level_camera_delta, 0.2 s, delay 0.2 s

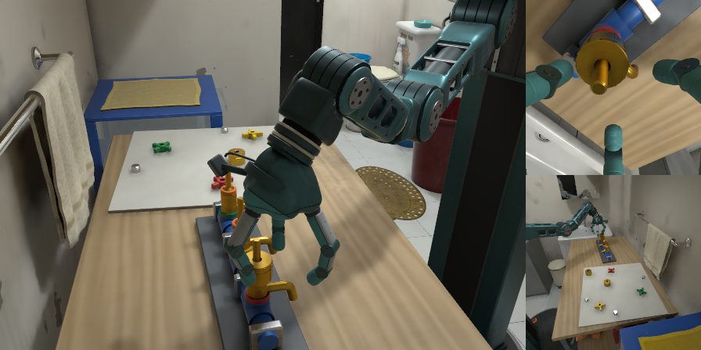R 24 385 495, 0 100 0, 85 0 52, 76, tips 0 -47 153, 40 23 153, -40 23 152. Base. Camera 504, 0 46 89, 100 0 0

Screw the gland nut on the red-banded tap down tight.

R469510507499494500465t500521487i484491490m516491490 B500500500
